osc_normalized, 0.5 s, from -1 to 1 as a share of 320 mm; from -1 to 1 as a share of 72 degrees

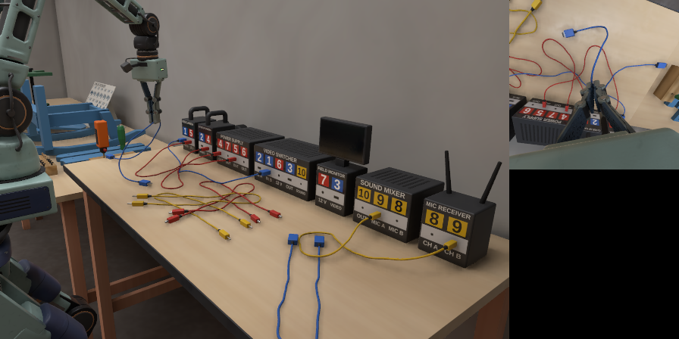R 471 180 182, 6 4 -100, -49 87 0, 2. Base. Camera -68 -1044 415, 58 76 -30, 79 -61 0

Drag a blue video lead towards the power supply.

[0.159, -0.276, -0.348, -0.003, 0.001, 0.000, 1.00, 0.000, 0.000, 0.000]
